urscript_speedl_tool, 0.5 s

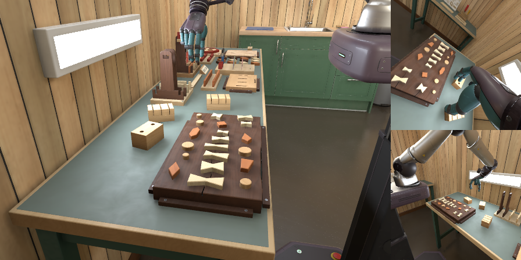R 9 180 949, 1 100 -1, -27 -1 -96, 72, tips 15 3 125, 23 90 126, 7 91 125, -10 41 66, -22 39 59. Base. Camera 429, 0 43 90, 100 1 0

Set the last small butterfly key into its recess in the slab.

speedl(in_tool([-0.006, -0.007, 0.003, 0.00, -0.02, 0.00]), a=5)
rq_move(63)
set_thumb([0.000, 0.000, 0.000])
set_index([0.000, 0.000, 0.000])
set_middle([0.000, 0.000, 0.000])
set_ring([0.000, 0.000, 0.000])
set_little([0.000, 0.000, 0.000])
set_base([0.000, 0.000, 0.000])
